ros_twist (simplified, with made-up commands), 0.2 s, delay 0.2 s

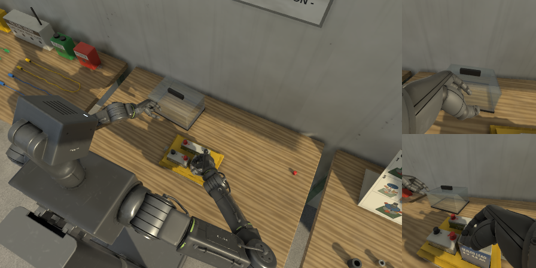R 391 -154 130, 0 71 -71, 100 1 1, 5, tips 13 27 105, 13 52 105, 5 37 56, -8 35 50, -18 34 45. L 510 92 167, 25 -65 -72, -93 -36 0, 16, tips 13 -19 105, 13 -59 106, 5 -37 62, -8 -34 55, -18 -33 50. Base. Camera -30 -397 1187, 45 23 -86, 46 -89 0

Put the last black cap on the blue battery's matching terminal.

right_twist: {linear: {x: 0.000, y: 0.000, z: 0.000}, angular: {x: 0.00, y: 0.00, z: 0.00}}
right_gripper: {position: 0.007}
right_thumb: {thumb_x: 0.001, thumb_y: -0.006, thumb_z: 0.000}
right_index: {index_x: -0.001, index_y: 0.011, index_z: 0.001}
right_middle: {middle_x: 0.000, middle_y: 0.000, middle_z: 0.000}
right_ring: {ring_x: 0.000, ring_y: 0.000, ring_z: 0.000}
right_little: {little_x: 0.000, little_y: 0.000, little_z: 0.000}
left_twist: {linear: {x: 0.000, y: 0.000, z: 0.000}, angular: {x: 0.00, y: 0.00, z: 0.00}}
left_gripper: {position: 0.016}
left_thumb: {thumb_x: 0.000, thumb_y: 0.000, thumb_z: 0.000}
left_index: {index_x: 0.000, index_y: 0.000, index_z: 0.000}
left_middle: {middle_x: 0.000, middle_y: 0.000, middle_z: 0.000}
left_ring: {ring_x: 0.000, ring_y: 0.000, ring_z: 0.000}
left_little: {little_x: 0.000, little_y: 0.000, little_z: 0.000}
cmd_vel: {linear: {x: 0.000, y: 0.000}, angular: {z: 0.00}}
